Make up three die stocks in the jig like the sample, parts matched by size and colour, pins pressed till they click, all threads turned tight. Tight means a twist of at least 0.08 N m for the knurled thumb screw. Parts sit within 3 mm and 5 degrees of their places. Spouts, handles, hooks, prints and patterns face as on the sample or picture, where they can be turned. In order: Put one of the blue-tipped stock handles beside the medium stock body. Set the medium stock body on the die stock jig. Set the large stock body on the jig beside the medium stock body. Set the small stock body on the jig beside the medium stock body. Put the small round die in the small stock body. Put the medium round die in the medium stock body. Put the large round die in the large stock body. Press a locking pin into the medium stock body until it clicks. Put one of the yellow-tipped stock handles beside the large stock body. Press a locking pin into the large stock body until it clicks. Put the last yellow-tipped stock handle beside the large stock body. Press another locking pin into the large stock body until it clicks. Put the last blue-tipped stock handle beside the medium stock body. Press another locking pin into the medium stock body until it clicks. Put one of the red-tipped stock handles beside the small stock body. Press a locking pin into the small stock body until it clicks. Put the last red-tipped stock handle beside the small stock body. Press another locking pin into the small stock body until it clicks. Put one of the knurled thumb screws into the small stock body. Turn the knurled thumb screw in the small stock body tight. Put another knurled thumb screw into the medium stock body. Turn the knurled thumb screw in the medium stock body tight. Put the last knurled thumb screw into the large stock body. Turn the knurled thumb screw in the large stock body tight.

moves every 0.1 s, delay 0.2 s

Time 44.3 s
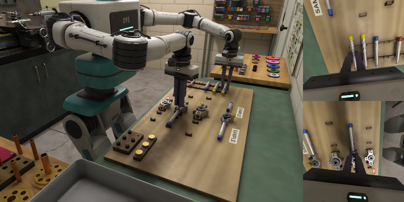C527 R525608457500600500424500565012e483537394 L590615517501600500409501543015e547536577

R500501500500500500510
R500501500500500500507
R500500500
hold
hold
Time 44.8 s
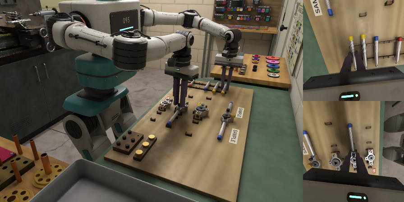C527 R525608457500600500425500566022e483537394 L590615517500600500410500543015e547536577

hold
hold
hold
R500494500
R500489500
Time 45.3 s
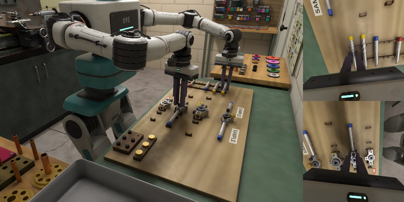C527 R525608457500600500424500565019e483537394 L590615517500600500410500543015e547536577

R500490500
R500494500500500500481
hold
R500500500
